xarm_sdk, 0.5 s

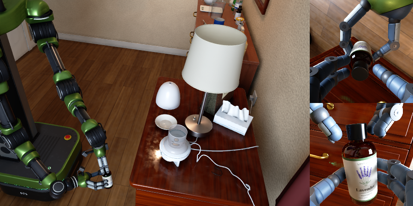R 574 -276 471, 98 17 9, 14 -95 28, 40, tips 0 -29 145, 12 28 146, -12 28 146. L 563 -258 536, 24 -24 -94, -42 85 -33, 35, tips 0 27 145, 12 -25 147, -12 -25 147. Camera 865 -999 1596, -8 78 -62, 98 16 7
right.set_servo_cartesian([573.8, -275.8, 471.0, 72.1, -72.7, 117.1])
right.set_gripper_position(268)
right.move_thumb(0.0, -29.0, 144.6)
right.move_index(11.5, 28.0, 146.0)
right.move_middle(-11.5, 27.9, 145.7)
left.set_servo_cartesian([563.4, -257.9, 535.9, -160.9, 5.9, -151.9])
left.set_gripper_position(237)
left.move_thumb(0.0, 26.9, 145.5)
left.move_index(11.5, -25.4, 146.8)
left.move_middle(-11.5, -25.4, 147.0)

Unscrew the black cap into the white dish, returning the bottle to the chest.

right.set_servo_cartesian([573.8, -275.8, 471.4, 72.0, -72.7, 117.2])
right.set_gripper_position(169)
right.move_thumb(0.0, 2.3, 133.3)
right.move_index(11.5, 3.0, 137.9)
right.move_middle(-11.5, 1.6, 135.8)
left.set_servo_cartesian([567.4, -256.3, 535.1, -160.9, 6.1, -151.8])
left.set_gripper_position(167)
left.move_thumb(0.0, 18.2, 143.0)
left.move_index(11.5, -17.8, 144.9)
left.move_middle(-11.5, -17.8, 145.0)
